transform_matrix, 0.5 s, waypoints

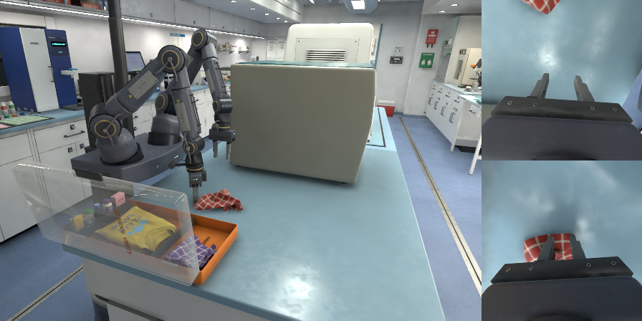R 360 -83 16, 0 0 -100, -54 84 0, 31. L 375 130 131, 0 -7 -100, -100 0 0, 50. Base. Camera 932 -1031 579, -35 87 -34, 93 38 2
right matrix: -0.844 -0.536 -0.001 0.360 -0.536 0.844 -0.001 -0.083 0.001 0.000 -1.000 0.016; gripper: 0.031
left matrix: -0.002 -1.000 0.002 0.375 -0.997 0.002 -0.071 0.130 0.071 -0.002 -0.997 0.131; gripper: 0.050
base: 0.000 0.000 0.000

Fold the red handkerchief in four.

right matrix: -0.843 -0.538 -0.003 0.360 -0.538 0.843 -0.002 -0.083 0.004 0.000 -1.000 0.014; gripper: 0.028
left matrix: -0.002 -1.000 0.005 0.376 -0.998 0.001 -0.066 0.130 0.066 -0.005 -0.998 0.131
